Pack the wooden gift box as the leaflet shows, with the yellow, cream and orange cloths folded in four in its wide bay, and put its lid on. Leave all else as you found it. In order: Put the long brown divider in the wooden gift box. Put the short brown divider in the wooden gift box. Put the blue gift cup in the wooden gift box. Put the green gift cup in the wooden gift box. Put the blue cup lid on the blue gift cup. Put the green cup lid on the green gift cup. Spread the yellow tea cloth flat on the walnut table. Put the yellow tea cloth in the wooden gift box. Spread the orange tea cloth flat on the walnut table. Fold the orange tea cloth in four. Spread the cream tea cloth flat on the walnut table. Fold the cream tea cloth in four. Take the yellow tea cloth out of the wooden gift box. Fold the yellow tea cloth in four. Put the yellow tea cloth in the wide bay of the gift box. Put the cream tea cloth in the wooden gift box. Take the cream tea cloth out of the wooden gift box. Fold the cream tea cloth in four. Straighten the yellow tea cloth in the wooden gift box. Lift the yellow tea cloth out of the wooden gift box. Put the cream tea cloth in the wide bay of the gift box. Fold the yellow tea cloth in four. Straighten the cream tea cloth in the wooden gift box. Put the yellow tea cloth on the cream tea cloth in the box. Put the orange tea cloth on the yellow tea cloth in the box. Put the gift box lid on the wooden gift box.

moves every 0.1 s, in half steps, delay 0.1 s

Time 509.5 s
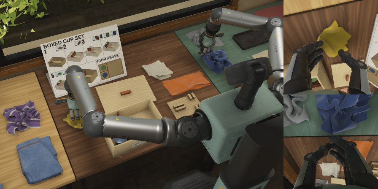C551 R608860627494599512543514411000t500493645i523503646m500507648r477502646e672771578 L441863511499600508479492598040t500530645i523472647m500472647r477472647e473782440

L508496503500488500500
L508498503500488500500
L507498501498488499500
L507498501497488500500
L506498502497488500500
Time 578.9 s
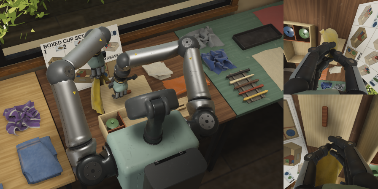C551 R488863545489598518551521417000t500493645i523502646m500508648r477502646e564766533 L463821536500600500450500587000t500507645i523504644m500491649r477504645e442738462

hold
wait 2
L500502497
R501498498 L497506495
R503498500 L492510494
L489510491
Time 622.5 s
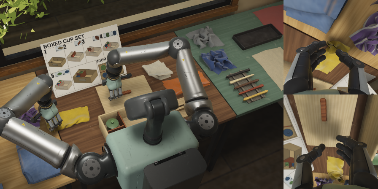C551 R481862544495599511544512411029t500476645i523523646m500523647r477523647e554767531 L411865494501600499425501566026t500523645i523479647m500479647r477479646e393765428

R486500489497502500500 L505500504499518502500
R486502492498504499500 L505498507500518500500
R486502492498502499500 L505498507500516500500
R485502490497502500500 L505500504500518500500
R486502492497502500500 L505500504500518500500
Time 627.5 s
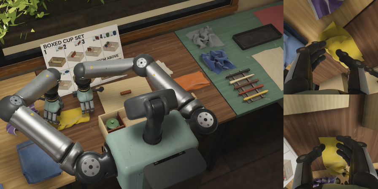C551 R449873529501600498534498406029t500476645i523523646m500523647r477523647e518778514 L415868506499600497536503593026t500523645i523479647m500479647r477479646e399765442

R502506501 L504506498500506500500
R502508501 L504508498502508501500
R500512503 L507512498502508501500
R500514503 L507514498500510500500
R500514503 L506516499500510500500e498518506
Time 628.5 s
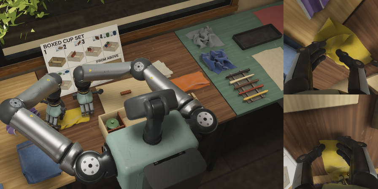C551 R448881531501600498534498406029t500476645i523523646m500523647r477523647e516783513 L416876505499600497549503587026t500523645i523479647m500479647r477479646e398771443

R504510498 L504516498
R502506497 L501514498
R502506497 L501510498
R502508497t500499501 L501508498
hold
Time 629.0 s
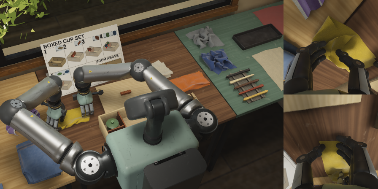C551 R448882531500600499534499406029t500476644i523523646m500523647r477523647e516784513 L417881505499600497550503587026t500523645i523479647m500479647r477479646e397774444

R502508497498500499500
hold
Rt500498501
Rm500501500r500499500
Rt500497501
L502498501
hold
hold
Rt500496501
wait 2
Rt500502501i500497500m500496500r500497500 Lt500496500i500504500m500504500r500503500
Rt500504501i500495500m500495500r500495500 Lt500495500i500506500m500505500r500505500
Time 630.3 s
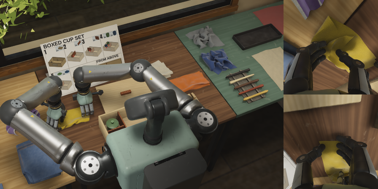C551 R448882531501600499534499406029t500476644i523523646m500523647r477523646e516785513 L417881505499600497550503587026t500523645i523479647m500479647r477479646e397774444

Rm500495500 Lt500495500m500505500
Rt500504500i500495500m500495500r500495500 Lt500495500i500506500m500505500r500505500
Rt500505500i500495500m500495500r500495500 Lt500495500i500506500m500505500r500505500
Ri500495500m500495500r500495500 Lt500495500i500506500m500505500r500505500
Rt500504500i500495500m500495500r500495500 Lt500495500i500506500m500505500r500505500
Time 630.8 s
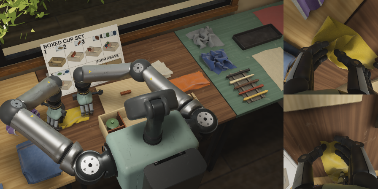C551 R448882532500600499534499406017t500481645i523516647m500516647r477517646e515785513 L417881505499600497550503587012t500516645i523488647m500486647r477486646e397774444

Rt500504500i500495500m500495500r500496500 Lt500495500i500506499m500505500r500505500
Ri500495500m500495500r500496500 Lt500495500i500506499m500505500r500505500
Rt500503501i500495500m500495500r500496500 Lt500495500i500506500m500506500r500505500
Rt500503501i500495500m500495500r500496500 Lt500495500i500505500m500506500r500505500
Rt500503501i500495500m500495500r500496501 Lt500495500i500505500m500506500r500505500
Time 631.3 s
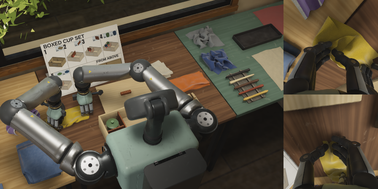C551 R448882531501600499534499406006t500486644i523509647m500509647r477511646e515785513 L417881505499600497550503587001t500510645i523495647m500492647r477493647e397774444

Rt500504500i500495500m500495500r500496500 Lt500494499m500507499r500505500
Rt500504500i500495500m500495500r500496500 Lt500497498i500502499m500504498r500501499
Rt500504500i500495500m500495500r500495500 Lt500493497i500504499m500507497r500502499
Rt500499500i500495500m500499500 Lt500489495i500505498m500509496r500503498
Rr500495500 Lt500488495r500504499
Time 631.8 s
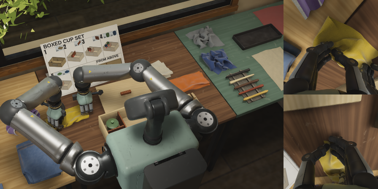C551 R448882531501600499534498406000t500488645i523503647m500505647r477505647e515785513 L417881505499600497550503587000t500510646i523499647m500493648r477497646e397774444

Rt500502500i500499500m500497499r500499500
Rt500505499i500499499m500496499r500499499
Rt500508497i500498498m500494498r500498498
Rt500508497i500497498
Rt500508497
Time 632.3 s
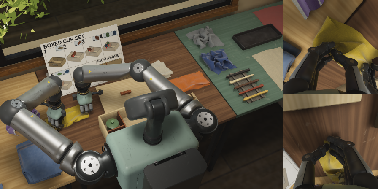C551 R448882531501600499534498406000t500489645i523499646m500505647r477502645e515785513 L417881505499600497550503587000t500509646i523502646m500492648r477500645e397774444

hold
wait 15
R507504498 L502494501
R507498498 L500486500
R507488498 L499478502500502500500
R507478498 L499472502
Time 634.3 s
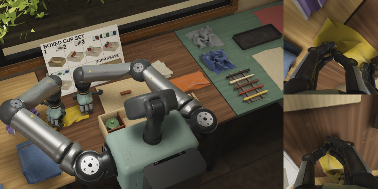C551 R448881531501600498534498406000t500489645i523498645m500506647r477501645e516784513 L416879506499600497550503586000t500508646i523503645m500492648r477501645e397773444

R506468499 L498466503500504500500
R504464501500498500500 L495464506502508501500
R505464504500496500500 L492466507502510501500
R506464505500496500500 L492468507500512500500
R506464505500496500500 L493468509500514500500
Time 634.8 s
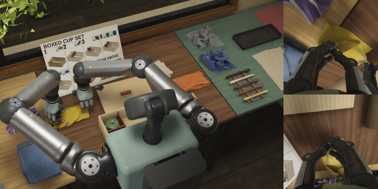C551 R449873532501600498536498407000t500490645i523498645m500506648r477501645e517779513 L414871507499600498556502583000t500508646i523503645m500491648r477501645e398769442

R505464507500494500500 L493468509499514502500
R505466507500494500500 L491468508499514502500
R506466505500494500500 L491470508500514500500
R506468505 L491474508500512500500
R505470504500496500500 L492474507500512500500
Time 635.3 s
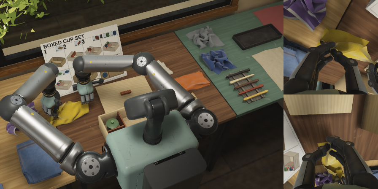C551 R449863534501600498541498409000t500490645i523498645m500506648r477501645e518773513 L411862510498600498567503574000t500508646i523503645m500491649r477501645e400764443

R505476504500496500500 L496478505500510500500
R504482501500496500500 L496482505500508500500
R504486501 L498488503500506500500
R503488502500498500500 L499492502
L500494500
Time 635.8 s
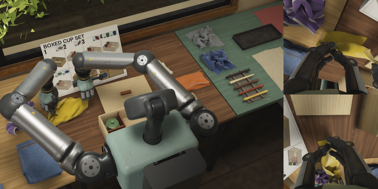C551 R450858535501600498543498410000t500490644i523498645m500506648r477501645e518770512 L409858511499600498572502570000t500508646i523503645m500491649r477501645e401762443

hold
hold
hold
R504498498
hold
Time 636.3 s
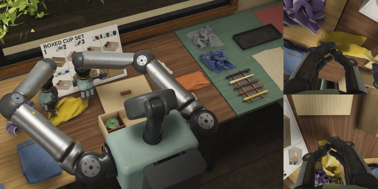C551 R449858535501600498544498410000t500490644i523498645m500507648r477501645e518770511 L409858512499600498572502570000t500508646i523503645m500491649r477501645e401762443

L504500498
hold
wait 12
L502496497500502500500
R504494501499500504500 L500492500
R504490501498500506500 L500486503502504501500
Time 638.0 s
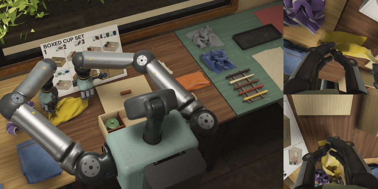C551 R449858535501600498544498410000t500490644i523498645m500507648r477501645e519770512 L409858511499600498572502569000t500508646i523503645m500491649r477501645e401762443

R505486504497500508500 L499480507500508503500
R503484505494500511500 L497476508499508502500
R504478508493500515500 L493470509500510500500
R504474508492500517500 L493464512500512500500
R503472510492500517500 L493462512500514500500
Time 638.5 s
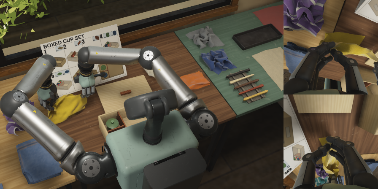C551 R450854537491599493544498410000t500490644i523498645m500507648r477501645e528768519 L407852514498600498577503563000t500508646i523503645m500491649r477501645e403758444

R504474508492500517500 L493462512500514500500
R504474508492500517500 L492462514500514500500
R503472510492500517500 L493462512500514500500
R503468512493500515500 L491462511502512501500e523478513
R503466512494500511500 L490462513500512503500e526480515
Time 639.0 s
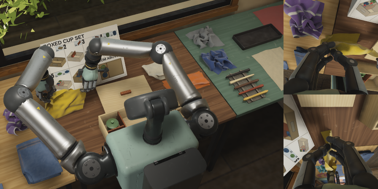C551 R449847540476596486544498410000t500490644i523498645m500507648r477501645e539767525 L405842518498600498585502553000t500508646i523503645m500491649r477501645e408753445

R501460511495500509500 L493460512499514502500
R500456513 L493462512500514500500
R499452517498500503500 L490464513500512500500
R498450516 L491464511500512500500
R499456514 L494466511502512501500
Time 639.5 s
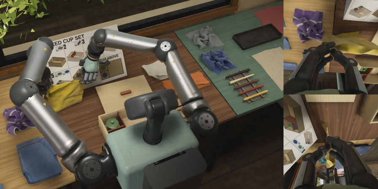C551 R449836543470594483544498410000t500490644i523498645m500507648r477501645e540764525 L402833521498600498590503543000t500508645i523503645m500491649r477501645e412750448

R499458514 L495468509502512501500e525486520
R501466511 L495474506500510500500e529484518
R501472508 L498478506500508500500e526488518
R502480507 L499484504e519496515
R500486503 L499490502500502500500
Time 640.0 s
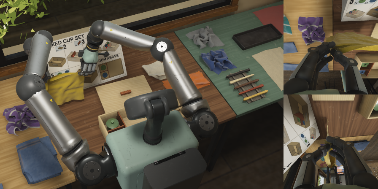C551 R448826548470594483544498410000t500490644i523498645m500507648r477501645e535759519 L400825524498600499594502533000t500508645i523503645m500491649r477501645e419745451

R503492500 L500494500
R504496498
L504498498
hold
hold
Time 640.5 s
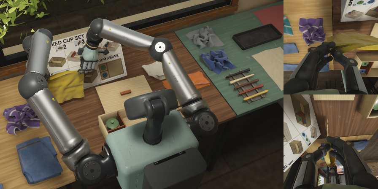C551 R447824548470594483544498410000t500490644i523498645m500507648r477501645e535758519 L399824525498600499595502533000t500508645i523503645m500491649r477501645e420745451

hold
hold
R504500498
hold
hold
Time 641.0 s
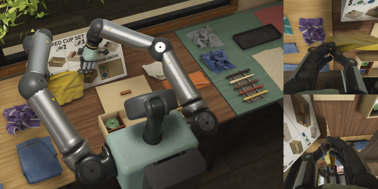C551 R447825548470594483544498410000t500490644i523498645m500507648r477501645e535758519 L399824525498600499594502533000t500508645i523503645m500491649r477501645e420745451

hold
hold
hold
hold
hold
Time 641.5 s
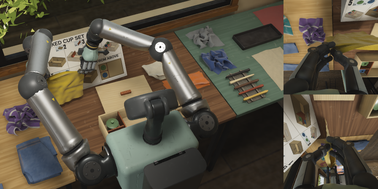C551 R447825548470594483544498410000t500490644i523498645m500507648r477501645e535758519 L399824525498600499594502533000t500508645i523503645m500491649r477501645e420745451

hold
hold
hold
R505498497 L502502497
L504508495
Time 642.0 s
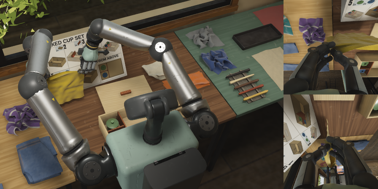C551 R447825548470594483544498410000t500490644i523498645m500507648r477501645e535758519 L399824525498600499594502533000t500508645i523503645m500491649r477501645e419745451

R505500494 L504516495
R506500492 L505520494
R509504489 L509524489
R510508485 L510526485
R512512481 L512526481
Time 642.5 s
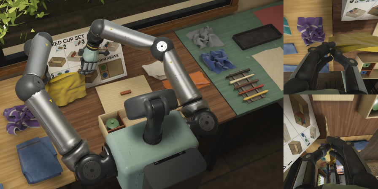C551 R448826546470594483544498410000t500490644i523498645m500507648r477501645e538759521 L400830523498600499595502533000t500508645i523503645m500491649r477501645e415747449

R515514478 L512522479
R514518476501500498500 L514522476
R514518476 L514522476
R514520476501500498500 L514522476
R514520476501500498500 L514522476
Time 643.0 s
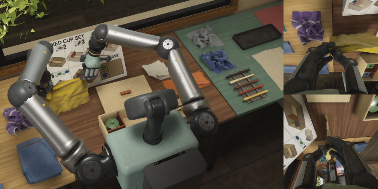C551 R451830541471594484544498410000t500490644i523498645m500507648r477501645e543760524 L403836518498600499595502533000t500508645i523503645m500491649r477501645e411748444

R514522476501500498500e508504506 L514522476
R514522476501500496500 L514522476
R514522476 L514522476
R514522476502500497500 L514522476
R514522476 L514522476
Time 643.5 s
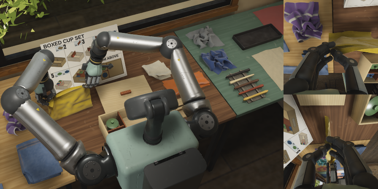C551 R454837534474595485544498410000t500490644i523498645m500507648r477501645e547762527 L406844511498600499595502532000t500508645i523503645m500491649r477501645e405751438

R514520476501500498500 L513520477
R514520476501500496500 L514520476
R514522476 L514522476
R514522476502500497500 L513522474
R513522477 L513522477
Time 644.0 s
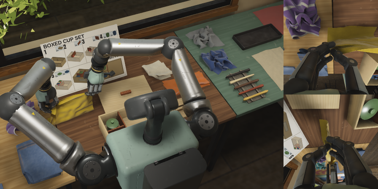C551 R457843528477596486544498410000t500490644i523498645m500507648r477501645e548764528 L409849505498600499595502532000t500508645i523503645m500491649r477501645e402753435

R513520477501500496500 L513520477e481526492
R516522477 L514522476e481528492
R514522476502500497500 L513524474
R513522477 L514520476
R513518477501500498500 L515518478
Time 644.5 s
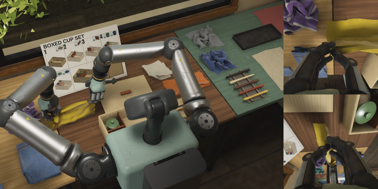C551 R460850522480597488544498410000t500490644i523498645m500507648r477501645e548766529 L412856499498600499595502532000t500508645i523503645m500491649r477501645e397758431

R512516481500500497500 L512516481
R510514485 L510514485
R508512486501500498500 L507510488
R507508491 L506506489
R506504492501500498500 L506504492
